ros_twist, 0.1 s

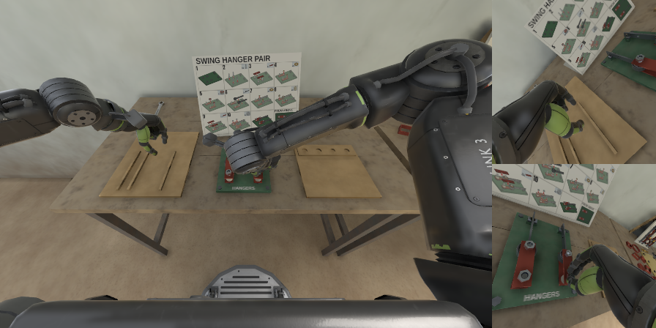R 413 -36 54, 3 -1 -100, 88 -48 4, 6, tips 15 38 123, 23 57 125, 6 61 125, -10 41 59, -22 40 54. L 466 268 114, 0 0 -100, -97 26 0, 22, tips 15 -21 124, 15 -72 125, 7 -44 74, -10 -40 66, -21 -39 59. Base. Head 0 50. Camera 99 2 464, 64 0 -77, 0 -100 0

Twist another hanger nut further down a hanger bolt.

right_twist: {linear: {x: -0.001, y: -0.003, z: 0.001}, angular: {x: -0.02, y: -0.04, z: -1.54}}
right_gripper: {position: 0.007}
right_thumb: {thumb_x: 0.000, thumb_y: 0.000, thumb_z: 0.000}
right_index: {index_x: 0.000, index_y: 0.000, index_z: 0.000}
right_middle: {middle_x: 0.000, middle_y: 0.000, middle_z: 0.000}
right_ring: {ring_x: 0.010, ring_y: -0.003, ring_z: 0.004}
right_little: {little_x: -0.001, little_y: -0.009, little_z: 0.012}
left_twist: {linear: {x: 0.000, y: 0.000, z: 0.000}, angular: {x: 0.00, y: 0.00, z: 0.00}}
left_gripper: {position: 0.021}
left_thumb: {thumb_x: 0.000, thumb_y: 0.000, thumb_z: 0.000}
left_index: {index_x: 0.000, index_y: 0.000, index_z: 0.000}
left_middle: {middle_x: 0.000, middle_y: 0.000, middle_z: 0.000}
left_ring: {ring_x: 0.000, ring_y: 0.000, ring_z: 0.000}
left_little: {little_x: 0.000, little_y: 0.000, little_z: 0.000}
cmd_vel: {linear: {x: 0.000, y: 0.000}, angular: {z: 0.00}}
head: {pan: 0.00, tilt: 0.00}
